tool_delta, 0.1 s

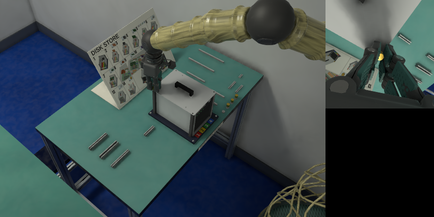R -34 999 949, -1 100 0, -40 0 -92, 9. Base. Camera 1187, 0 77 64, 100 0 0

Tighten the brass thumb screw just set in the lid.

R500501498500500488510 B500500500
